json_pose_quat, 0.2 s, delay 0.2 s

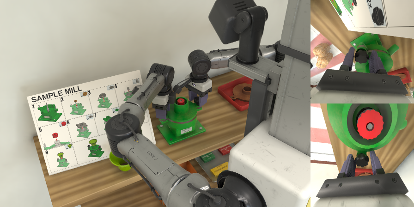R 505 -256 130, -1 0 -100, 100 -2 -1, 40. L 555 -110 129, 0 0 -100, 48 -88 0, 40. Base. Camera -194 603 1026, 57 -52 -64, -70 -72 -5
{"right": {"position": [0.505, -0.256, 0.130], "rotation": [0.003, -0.716, -0.698, 0.001], "gripper": 0.040}, "left": {"position": [0.555, -0.110, 0.129], "rotation": [0.001, -0.969, -0.245, -0.001], "gripper": 0.040}, "base": [0.000, 0.000, 0.000]}

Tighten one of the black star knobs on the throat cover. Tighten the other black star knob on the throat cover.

{"right": {"rotation": [0.000, -0.716, -0.698, -0.002], "gripper": 0.000}, "left": {"gripper": 0.000}}
